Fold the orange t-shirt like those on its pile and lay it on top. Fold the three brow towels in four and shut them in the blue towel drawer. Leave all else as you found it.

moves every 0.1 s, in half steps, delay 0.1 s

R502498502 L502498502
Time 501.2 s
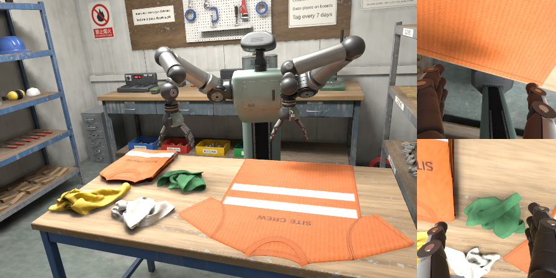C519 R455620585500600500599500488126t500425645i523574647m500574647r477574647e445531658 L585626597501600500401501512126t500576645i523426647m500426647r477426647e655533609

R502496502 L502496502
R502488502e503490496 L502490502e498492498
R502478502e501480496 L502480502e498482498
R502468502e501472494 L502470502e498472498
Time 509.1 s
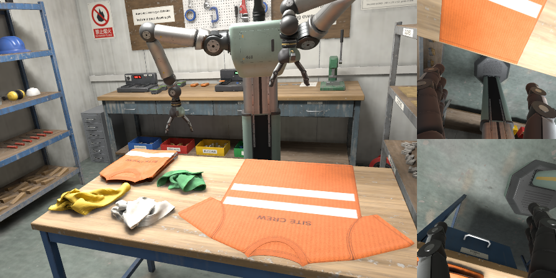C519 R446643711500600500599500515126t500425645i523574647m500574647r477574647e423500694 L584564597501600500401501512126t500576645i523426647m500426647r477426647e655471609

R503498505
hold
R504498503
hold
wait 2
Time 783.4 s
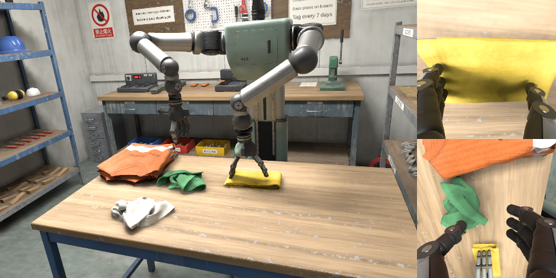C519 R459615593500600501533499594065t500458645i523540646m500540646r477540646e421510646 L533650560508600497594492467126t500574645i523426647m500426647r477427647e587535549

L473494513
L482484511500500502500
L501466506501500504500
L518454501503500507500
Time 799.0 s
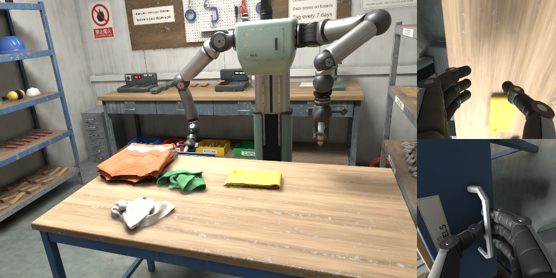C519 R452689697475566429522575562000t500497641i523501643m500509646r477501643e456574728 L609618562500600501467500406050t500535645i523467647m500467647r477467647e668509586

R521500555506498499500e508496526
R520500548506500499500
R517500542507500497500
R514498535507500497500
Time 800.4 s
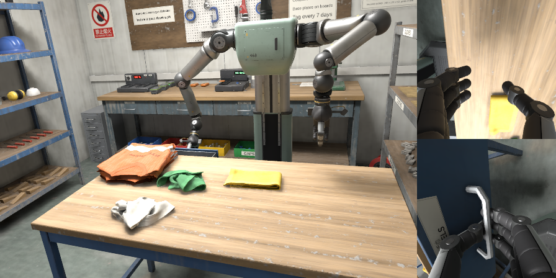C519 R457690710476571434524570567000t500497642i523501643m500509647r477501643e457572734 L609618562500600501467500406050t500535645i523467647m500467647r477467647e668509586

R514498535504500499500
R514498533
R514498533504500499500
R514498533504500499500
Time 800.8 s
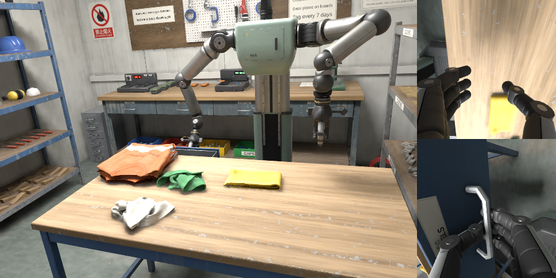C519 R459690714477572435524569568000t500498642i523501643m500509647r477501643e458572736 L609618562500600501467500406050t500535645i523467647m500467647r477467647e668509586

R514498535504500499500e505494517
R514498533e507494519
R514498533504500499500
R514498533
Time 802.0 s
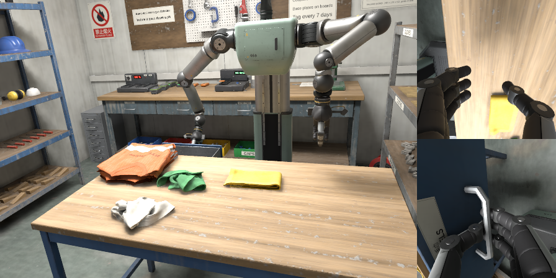C519 R463690727478576439525565572000t500498642i523500643m500509647r477500643e461572742 L609618562500600501467500406050t500535645i523467647m500467647r477467647e668509586

R514498535504500499500
R517498540t500523485m500483492r500493496
R518498546507500497500i500492496r500493496
R520498546
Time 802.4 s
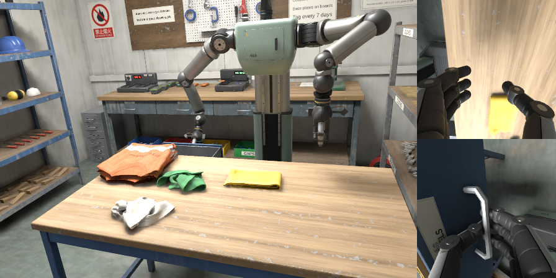C519 R464690729478577440525564573000t500496643i523500643m500508646r477499643e462572742 L609618562500600501467501406050t500535645i523467647m500467647r477467647e668509586

hold
R518498544
Rt500526483
Rt500525484i500494496m500486493
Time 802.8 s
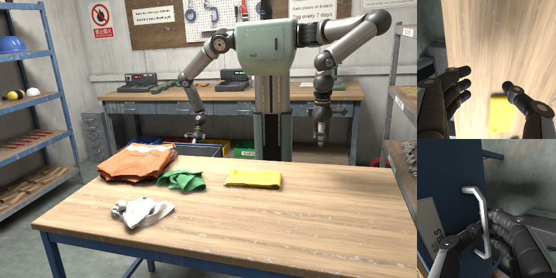C519 R464690730479577440526563573000t500494643i523499643m500507646r477499643e462572742 L609618562500600501467501406050t500535645i523467647m500467647r477467647e668509586

R516496537t500513493i500497498m500493497r500497498
R513496527t500501500i500501500m500501500r500501500
R509496516t500500499
R504496503t500503499
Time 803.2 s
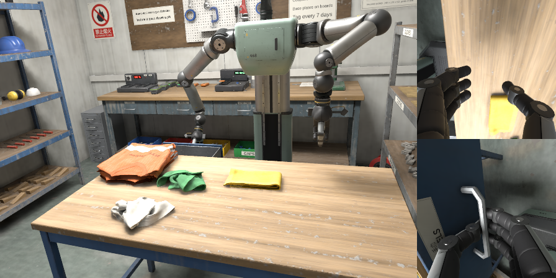C519 R464690730479578441526562574000t500491645i523499643m500506646r477500643e461571742 L609618562500600501467501406050t500535645i523467647m500467647r477467647e668509586

R501496496
Rt500505498m500501500
R502496502t500502497i500502499m500504500r500502499
Rt500499498i500507500m500505500r500507500
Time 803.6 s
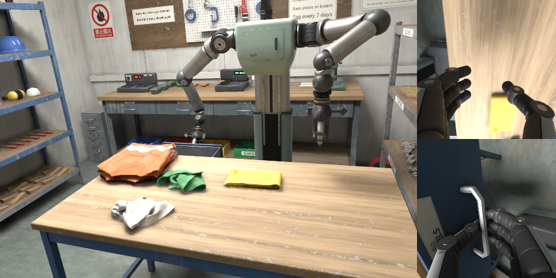C519 R464690730479579442526561574000t500489645i523501644m500507646r477501644e460570742 L608618562500600501467500406050t500535645i523467647m500467647r477467647e667509586

R503496505t500500498m500504500
Rt500498499i500508501r500508501
R503498505t500496500i500507502m500504501r500506502
R501498504t500494500r500505502
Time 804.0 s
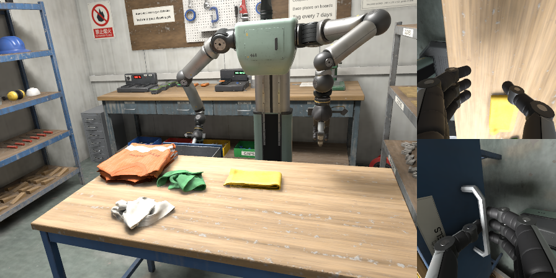C519 R464690730479579442526561574006t500488644i523508644m500512646r477508644e460570742 L609618562500600501467500406050t500535645i523467647m500467647r477467647e667509586

R503492509502500500500t500492500i500506502m500505500r500506502
R505482515504500499500i500505501m500504500r500505501
R508474524505500497500t500495501i500506501m500505500r500506501
R509468530507500497500m500503500
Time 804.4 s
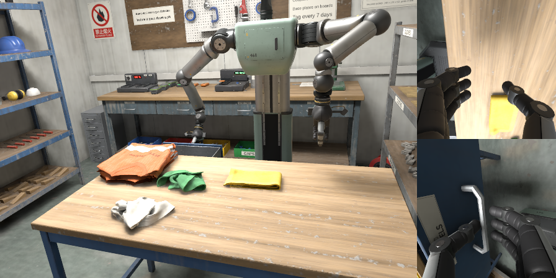C519 R465688732480580443527560575017t500481644i523515646m500516647r477514646e458568742 L609618562500600501467500406050t500535645i523467647m500467647r477467647e668509586

R510464532506500499500t500496501i500506500m500505500r500506500
R510460532506500499500i500504500r500504500
R509458526507500497500t500496500i500504500m500504500r500504500
R507456519505500497500e479458506
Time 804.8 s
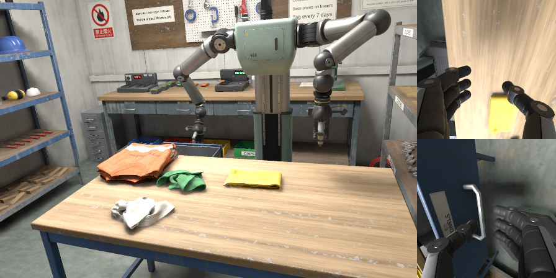C519 R467680739481583448527556578026t500477645i523520646m500521647r477520646e455562743 L609618562500600501467500406050t500535645i523467647m500467647r477467647e667509586

R503454509507502495500t500496500i500504500m500504500r500504500e473448503
R496452499510508492500i500502500m500502500r500503500
R488448490512510490500t500496500i500504500m500504500r500504500
R483442483512512490500t500498500i500502500m500502500r500502500
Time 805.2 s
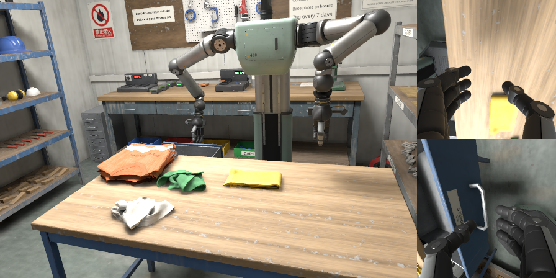C519 R467671741483587453532550581033t500474645i523524647m500524647r477524647e448551743 L609618562500600501467500406050t500535645i523467647m500467647r477467647e667509586

R480438476512512490500t500497500i500504500m500504500r500504500
R476438473512512488500i500502500m500502500r500502500
R475440469512512488500t500496500i500504500m500504500r500504500
R476440465512512490500t500497500i500502500m500502500r500502500
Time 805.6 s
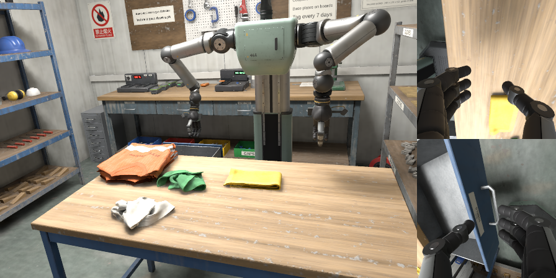C519 R462658737486592464543539582039t500471645i523527647m500528647r477527647e440531737 L609618562500600501467500406050t500535645i523467647m500467647r477467647e667509586

R480448464512512490500t500496500i500503500m500504500r500503500
R484454463512512488500t500494500i500506500m500506500r500506500
R491462458510514490500t500491500i500509500m500509500r500509500
R496468455507518493500t500490500i500510500m500510500r500510500
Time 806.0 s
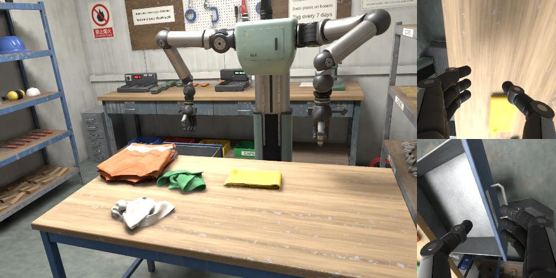C519 R458647729490596474553527580047t500467645i523531647m500532647r477531647e438510732 L609618562500600501467500406050t500535645i523467647m500467647r477467647e668509586

R503472448505518495500m500507500
R507472440505518495500
R512474433505520495500t500498500i500502500
R516474426505520495500
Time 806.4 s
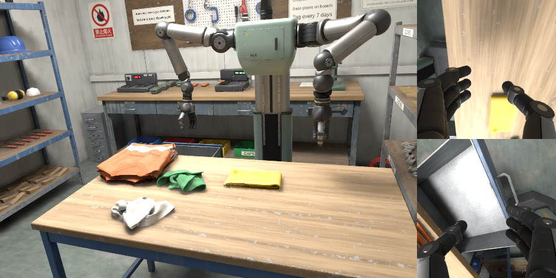C519 R458641717491598480565521573064t500458645i523540647m500540647r477540647e439499729 L609618562500600501467500406050t500535645i523467647m500467647r477467647e668509586

R519476420505520493500
R521476416505520493500
R526478413505520495500
R526482413505520495500
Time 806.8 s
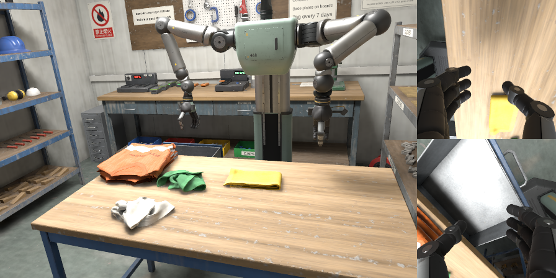C519 R462636699493599485576515563065t500458645i523540647m500541647r477540647e440494728 L609618562500600501467500406050t500535645i523467647m500467647r477467647e668509586

R529484410505520495500
R529484410507520495500
R528486412507520495500
R528488412505520495500
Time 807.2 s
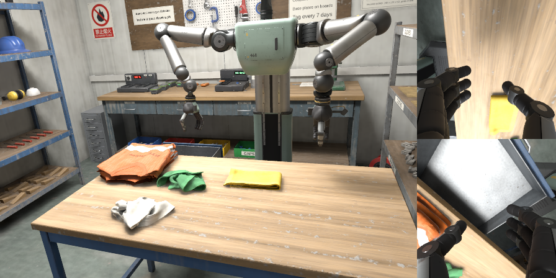C519 R468632679495599490585510551065t500458645i523541647m500541647r477540647e437505728 L609618562500600501467500406050t500535645i523467647m500467647r477467647e668509586

R528490416505520495500
R527494418507522495500e505660448
R525496429507518497500e511626431
R523498441504514501500e505574426
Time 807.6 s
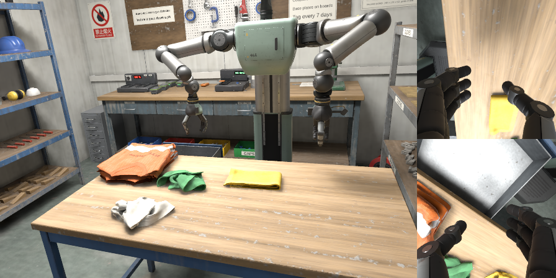C519 R474630660499600494593504538065t500458645i523541647m500541647r477540647e436536722 L609618562500600501467500406050t500535645i523467647m500467647r477467647e668509586

R523500453502512500500e499528427
R525500452500510500500e496506422
R528498446500512500500e498498412
R529498440502514500500e501496405
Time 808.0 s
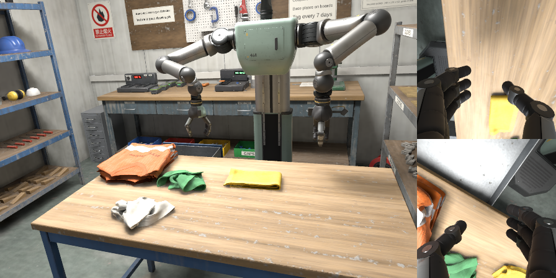C519 R479630648499600496596503529065t500458645i523541647m500541647r477540647e436545706 L609618562500600501467500406050t500535645i523467647m500467647r477467647e668509586

R533498429502514500500e509498396
R541498420500516498500e518494389
R548496415500518498500e524492389
R550496416500518498500e533484386
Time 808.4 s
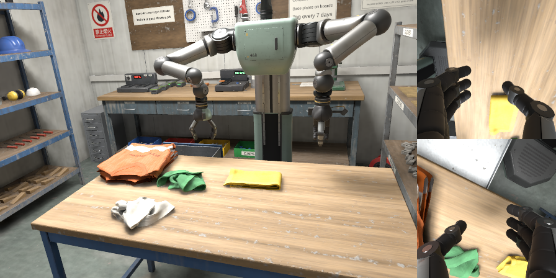C519 R486630633499600497598502518065t500458645i523541647m500541647r477540647e438544684 L609618562500600501467500406050t500535645i523467647m500467647r477467647e668509586

R551498418500518498500e536474393
R551498418500518498500e544464392
R551498420502518498500e549458397
R551498422500518500500e554452404
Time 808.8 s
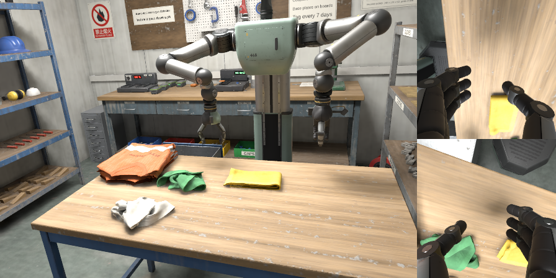C519 R497630614499600498600501504065t500458645i523541647m500541647r477540647e446539661 L609618562500600501467500406050t500535645i523467647m500467647r477467647e668508586

R548496425500518500500e558460415
R548496427500516498500e563464422
R545498433500516498500e560476436
R540498436500518498500e556494449
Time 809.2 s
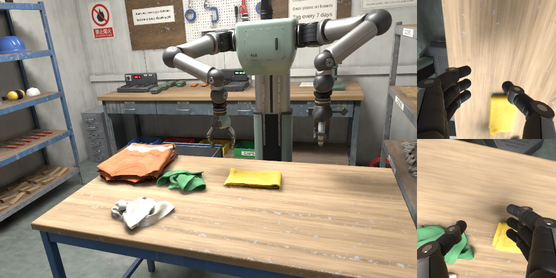C519 R508630597499600499600501491065t500458645i523541647m500541647r477540647e458530642 L609618562500600501467500406050t500535645i523467647m500467647r477467647e668509586

R537500442500518498500
R534498445500518498500
R531504451500514500500
R529512452498508500500
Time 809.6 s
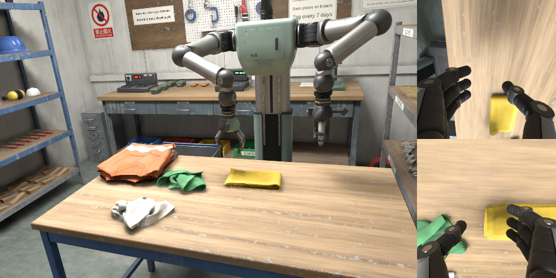C519 R517630583500600500597500477065t500458645i523541647m500541647r477540647e470529632 L609618562500600501467500406050t500535645i523467647m500467647r477467647e668509586

R529522454498506498500
R527532454498506498500
R526540460500506500500
R523540463498506500500
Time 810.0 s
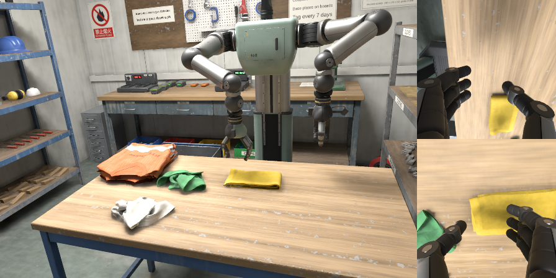C519 R523635572501600500596499472065t500458645i523541647m500541647r477540647e482533626 L609618562500600501467500406050t500535645i523467647m500467647r477467647e668509586

R518536471498506500500
R512528480498504500500
R508514489498504500500
hold
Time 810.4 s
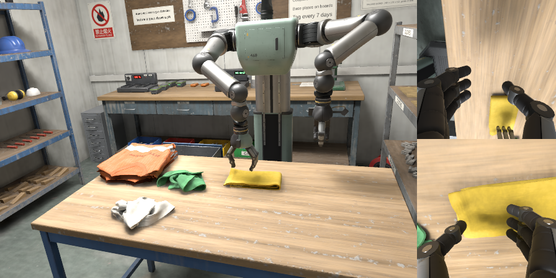C519 R527643565501600500595499468065t500458645i523541647m500541647r477540647e493539622 L609618562499600501467500406050t500535645i523467647m500467647r477467647e668509586

R500498502
hold
hold
R499504504
R499512504
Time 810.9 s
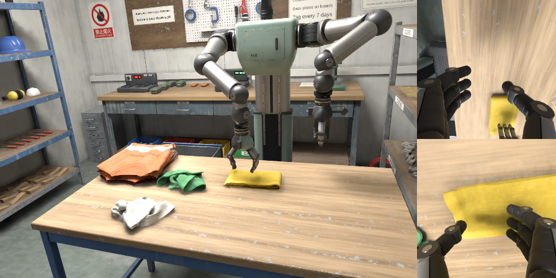C519 R528644564501600500594499467065t500458645i523541647m500541647r477540647e494539622 L609618562499600501467500406050t500535645i523467647m500467647r477467647e668509586

R497522504
R498528502
R500530502
R500530502
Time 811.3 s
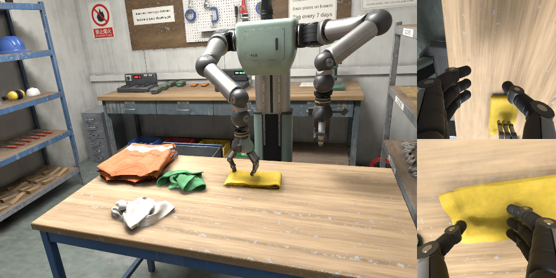C519 R528649564501600500594499467065t500458645i523541647m500541647r477540647e496542622 L609618562499600501467500406050t500535645i523467647m500467647r477467647e668509586

R497526504
R497520504
R499510504
Rr500501500
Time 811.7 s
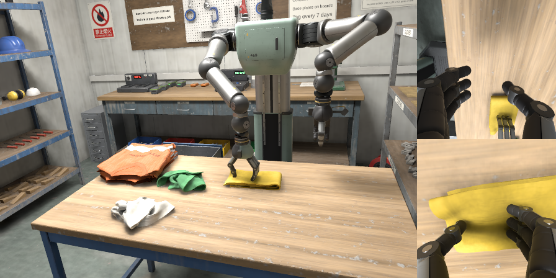C519 R528654564501600500594499467065t500458645i523541647m500541647r477540647e499546623 L609618562499600501467500406050t500535645i523467647m500467647r477467647e668509586

Rt500501500i500499500m500499500r500499500
Rt500502500
Rt500507500i500496500m500497500r500496500
Rt500512499i500494500m500494500r500494500
R497504504t500515498i500492499m500492499r500492499
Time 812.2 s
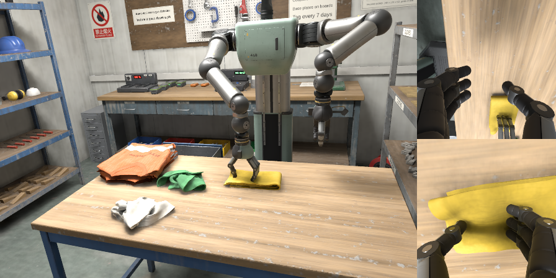C519 R528654564501600499594499467064t500459645i523540646m500540647r477540646e499546623 L609618562499600501467500406050t500535645i523467647m500467647r477467647e668509586

Rt500514498i500492499m500492499r500492499
Rt500511498i500492499m500492499r500491499
Ri500493500m500493500r500493500
Rt500503500
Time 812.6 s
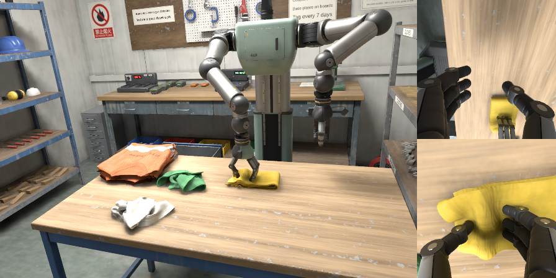C519 R528654564501600499594498467043t500472643i523533646m500533646r477532646e499546623 L609618562499600501467500406050t500535645i523467647m500467647r477467647e668509586

Ri500495500m500495500r500496500
Rt500503500i500495500m500495500r500495500
Rt500503500
Rt500507499i500494500m500494500r500494500
